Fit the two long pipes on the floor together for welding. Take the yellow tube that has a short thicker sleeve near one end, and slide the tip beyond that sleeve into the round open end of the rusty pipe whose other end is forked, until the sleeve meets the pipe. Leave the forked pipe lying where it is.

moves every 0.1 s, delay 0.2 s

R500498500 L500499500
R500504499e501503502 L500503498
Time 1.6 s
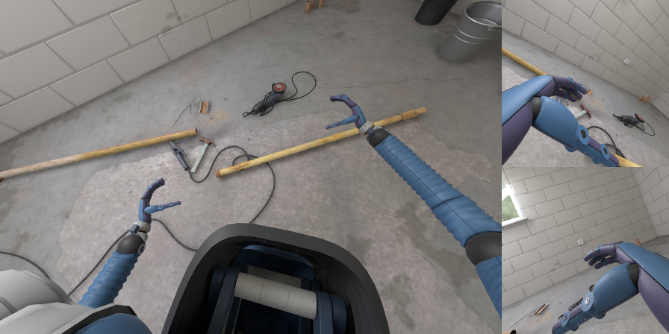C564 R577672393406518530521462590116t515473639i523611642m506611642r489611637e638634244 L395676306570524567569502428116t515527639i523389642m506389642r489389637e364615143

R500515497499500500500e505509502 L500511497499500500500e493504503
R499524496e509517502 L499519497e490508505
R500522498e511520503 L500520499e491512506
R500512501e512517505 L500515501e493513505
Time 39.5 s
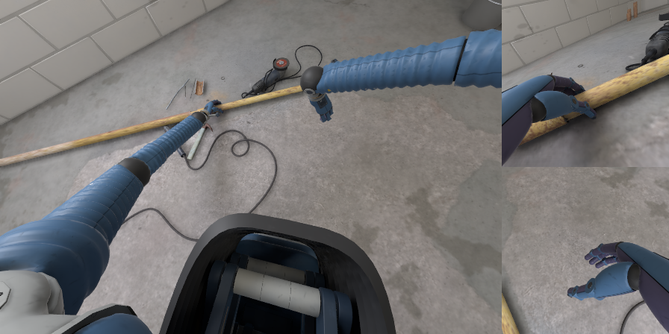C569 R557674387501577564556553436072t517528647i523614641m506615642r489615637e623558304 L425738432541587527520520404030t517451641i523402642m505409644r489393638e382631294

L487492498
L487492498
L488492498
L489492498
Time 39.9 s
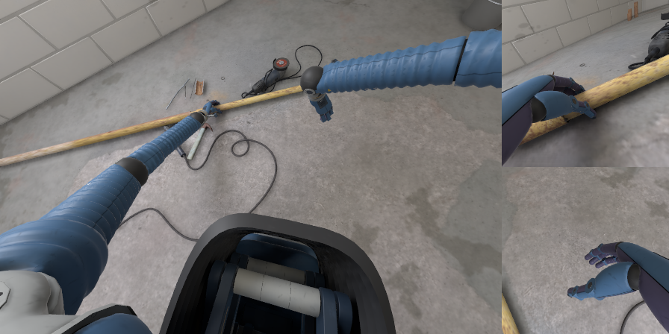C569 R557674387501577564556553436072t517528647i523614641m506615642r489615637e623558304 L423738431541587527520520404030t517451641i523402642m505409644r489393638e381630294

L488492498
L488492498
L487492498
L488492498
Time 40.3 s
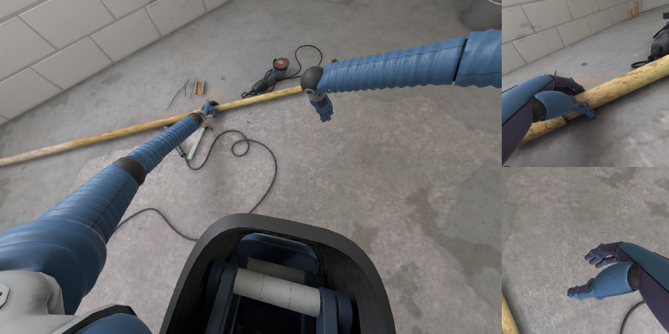C569 R557674387501577564556553436072t517528647i523614641m506615642r489615637e623558304 L420738431541587527520520404030t517451641i523402642m505409644r489393638e379629294

L487492498
L488492498
L487492498
L488492498
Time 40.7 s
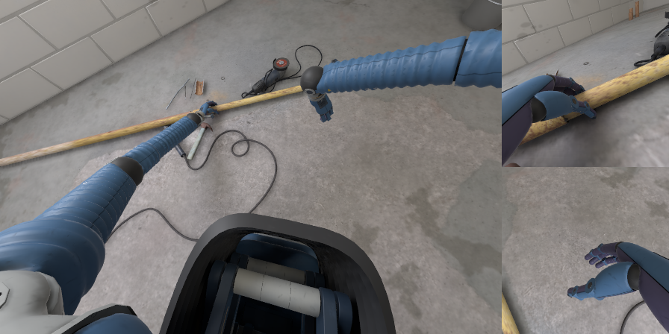C569 R557674387501577564556553436072t517528647i523614641m506615642r489615637e623558304 L418738430541587527520520404030t517451641i523402642m505409644r489393638e378628294

L489492498
L490492499
L491492499
L491492499
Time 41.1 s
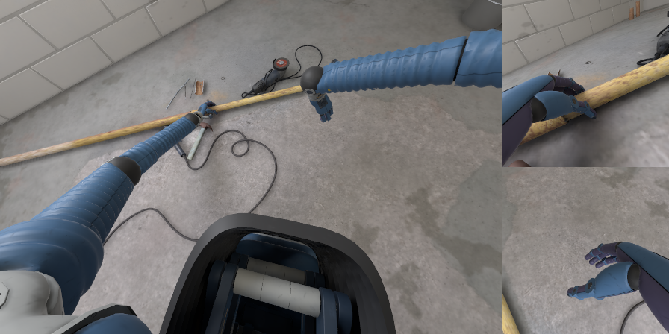C569 R557674387501577564556553436072t517528647i523614641m506615642r489615637e623558304 L416738430541587527520520404030t517451641i523402642m505409644r489393638e376627294

L490492499
L490492498
L490492498
L489492499
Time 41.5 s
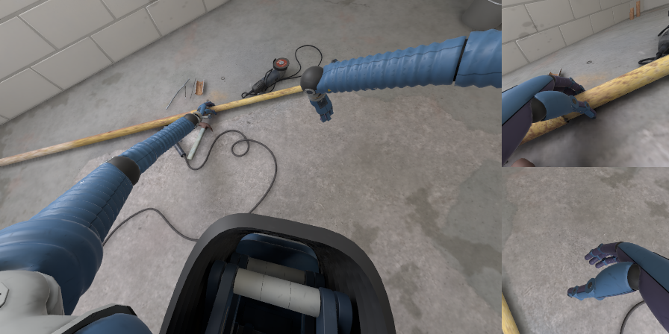C569 R557674387501577564556553436072t517528647i523614641m506615642r489615637e623558304 L414738430541587527520520404030t517451641i523402642m505409644r489393638e376626294

L488492499
L487492498
L486492498
L501496499500500500500
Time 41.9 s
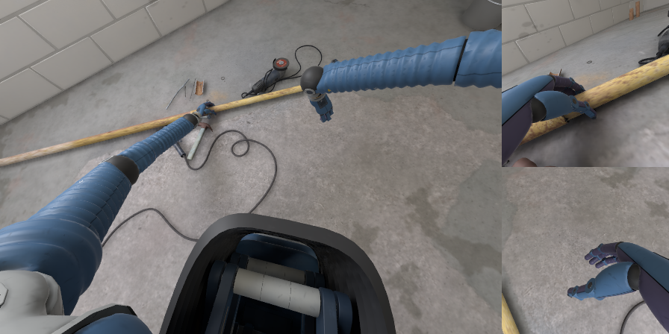C569 R557674387501577564556553436072t517528647i523614641m506615642r489615637e623558304 L414738430542587527520520404030t518451641i524402642m505409644r489393638e375626295

hold
hold
hold
R501498500 L497496498
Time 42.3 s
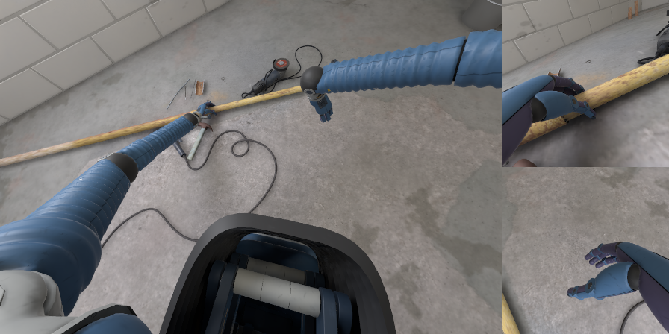C569 R557674387501577564556553436072t517528647i523614641m506615642r489615637e623558305 L415738430542587526519519404030t517450641i523402642m505409644r489393638e376625296

R502497499 L498496499
R500497499 L498496499t502510502i500489499m500484500r500492499
R500497500 L498496499t505525504i499485498m499481500
Lt509525504i499481496m499481499
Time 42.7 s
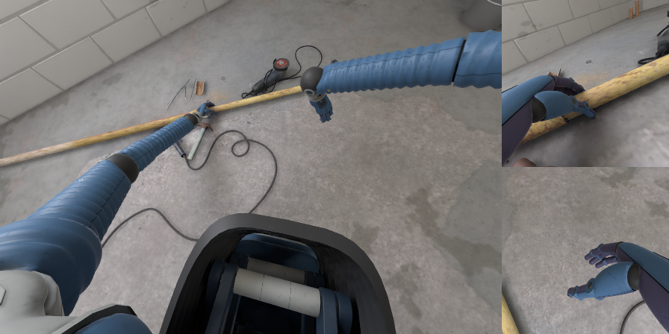C569 R557674387501577564556553436072t517528647i523614641m506615642r489615637e623558305 L414738430542587526520520404030t517450641i523402642m505409644r489392638e376625296

Lt505525502i500488497m499482497
Lt496522500i501495500m501491499
Lt486521499i501501502m501497501
Lt481514496i500503502m501503501
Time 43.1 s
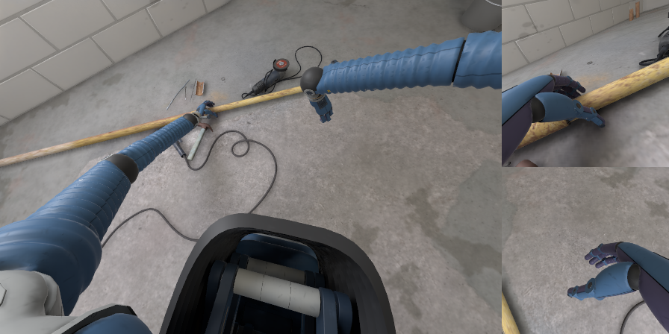C569 R557674387501577564556553436072t517528647i523614641m506615642r489615637e622559305 L414737431542587527520520404076t525474645i523383639m504384642r489385637e375625296

Lt486493500i500503501
Lt488492503
hold
L499507498
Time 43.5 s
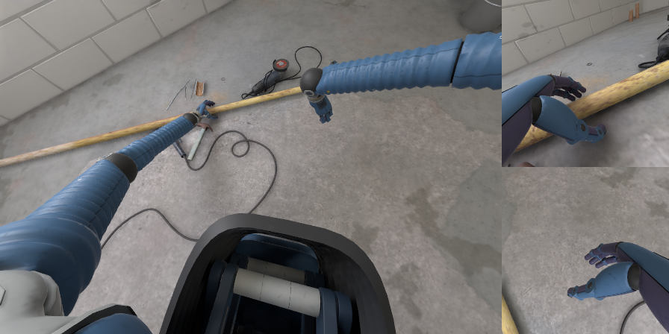C569 R557675388501577564556553436072t517528647i523614641m506615642r489615637e622559305 L414735431543586527520520404080t519480646i523385641m505385643r489385637e374624297

hold
L499507499
L499505498
L498497498
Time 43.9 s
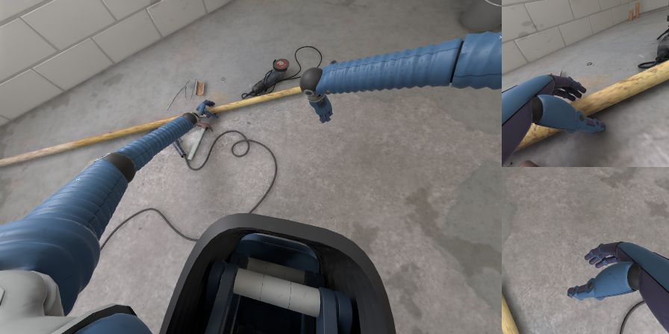C569 R556675388501577564556553436072t517528647i523614641m506615642r489615637e622559305 L414735431543586526520519404076t519476648i523385641m505385643r489385637e373624297

L496486496
L495471492t493499499
L499459486502499501500t499499500
L502458480504498501500e481515457
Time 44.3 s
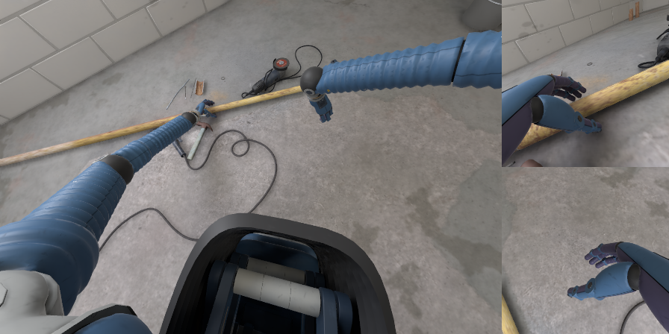C569 R557674387501577564556552436072t517528647i523614641m506615642r489615637e623558305 L413732429542587526520519404073t509473647i523385641m505385643r489385637e368624290

R500500499 L503461475506497502500e488523451
L504464471509496503500e496529446
R500498500 L506466468511494503500e504532443
L508468464512493504500e516539437
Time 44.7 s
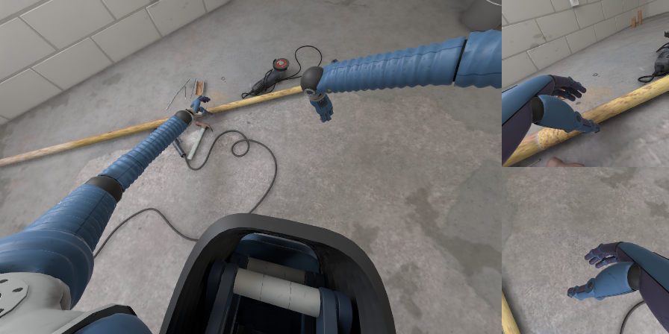C569 R557674387501577564556553436072t517528647i523614641m506615642r489615637e622558305 L413714421538586534523526406072t509472647i523385641m505385643r489385637e361633269

L510468460514492504500e530545430
L510472458513493504500m501500499e542545430
L509475462510494503500e543537440
L506483473507496502500e533524460
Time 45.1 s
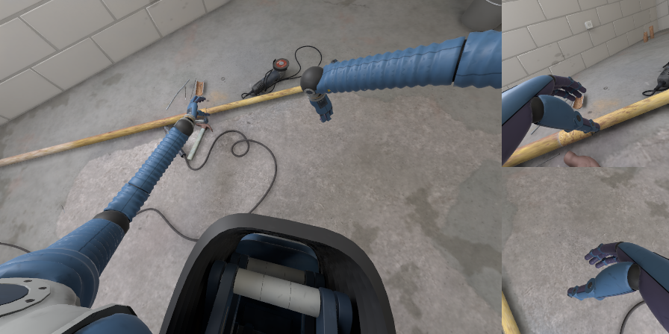C569 R557674387501577564556553436072t517528647i523614641m506615642r489615637e623558305 L416700406529580552530544415072t509472647i523385641m505385643r489385637e370649241

L504494487e518512482
Le509505497
L502499499
R500498499
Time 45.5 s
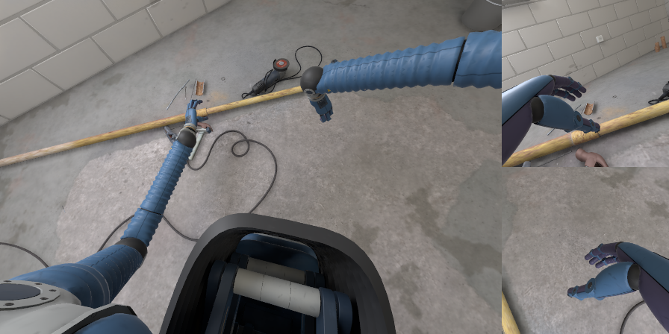C569 R557674388501577564556553436072t517528647i523614641m506615642r489615637e622558305 L417695398524576560532552421072t509472647i523385641m506385642r489385637e377655230

hold
hold
R500499500
hold
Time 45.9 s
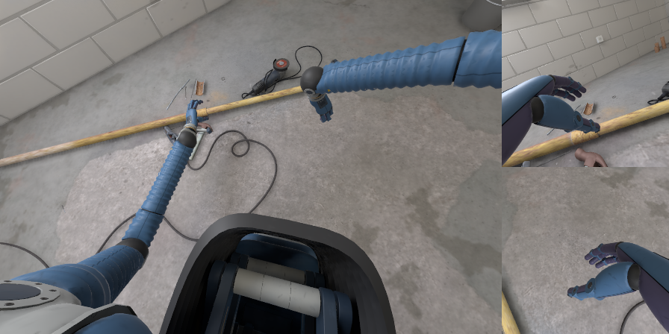C569 R557674388501577564556553436072t517528647i523614641m506615642r489615637e622558305 L417695398525576560532552421072t509472647i523385641m506385642r489385637e378655230

hold
hold
hold
L500498500
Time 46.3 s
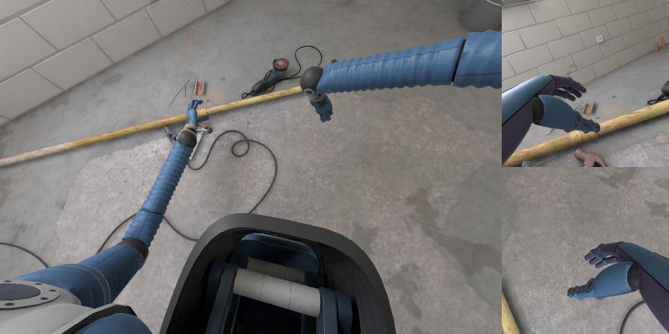C569 R557674388501577564556553436072t517528647i523614641m506615642r489615637e622559305 L417695398525576560532552421072t509472647i523385641m506385642r489385637e378655230

hold
hold
hold
hold
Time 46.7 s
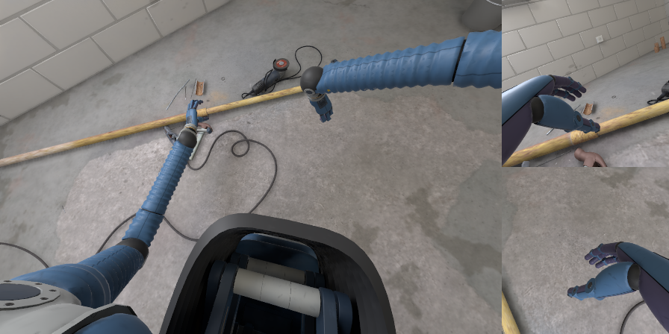C569 R557674388501577564556553436072t517528647i523614641m506615642r489615637e622559305 L417695398525576560532552421072t509472647i523385641m506385642r489385637e378655230

done
